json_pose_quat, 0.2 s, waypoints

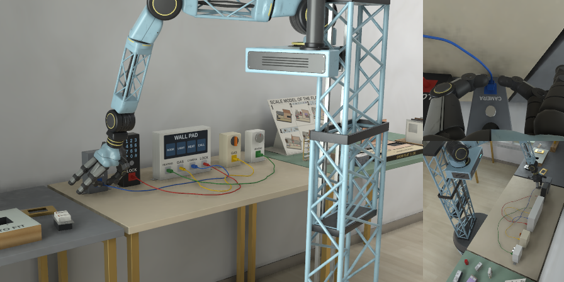R 718 369 43, 37 -1 -93, 15 99 4, 17, tips 0 -22 158, 30 124 157, 0 19 160, -30 124 157. Base. Camera -912 1798 638, 60 -77 -20, -79 -62 1
{"arm": {"position": [0.718, 0.369, 0.043], "rotation": [0.187, 0.076, 0.979, 0.008], "gripper": 0.017, "thumb": [0.000, -0.022, 0.158], "index": [0.030, 0.124, 0.157], "middle": [0.000, 0.019, 0.160], "ring": [-0.030, 0.124, 0.157]}, "base": [0.000, 0.000, 0.000]}

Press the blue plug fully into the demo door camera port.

{"arm": {"position": [0.721, 0.369, 0.036], "rotation": [0.190, 0.077, 0.979, 0.013], "gripper": 0.020, "index": [0.030, 0.125, 0.156], "middle": [0.000, 0.020, 0.161]}}
